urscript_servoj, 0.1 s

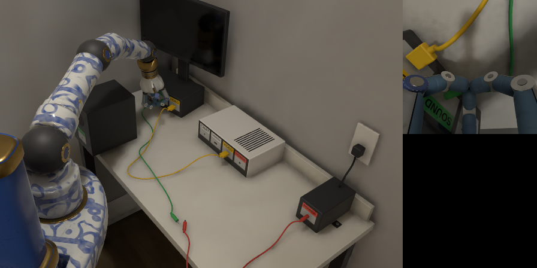R joints 3 71 -19 49 17 53 -100, 712 -139 37, 13 -10 -99, 12 99 -9, 4, tips 0 -10 133, 8 4 131, -10 5 134. Torso joints 527. Base. Camera -695 -416 1000, 79 5 -61, 10 -99 4
servoj([0.0466, 1.2378, -0.3311, 0.8618, 0.2883, 0.9271, -1.7460])
rq_move(248)
set_thumb([0.000, -0.010, 0.133])
set_index([0.008, 0.004, 0.131])
set_middle([-0.010, 0.005, 0.134])
set_torso([0.527])
set_base([0.000, 0.000, 0.0000])

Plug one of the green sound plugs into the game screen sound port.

servoj([0.0458, 1.2371, -0.3306, 0.8644, 0.2884, 0.9270, -1.7459])
rq_move(255)
set_thumb([0.000, -0.009, 0.131])
set_index([0.008, 0.005, 0.131])
set_middle([-0.006, 0.003, 0.131])
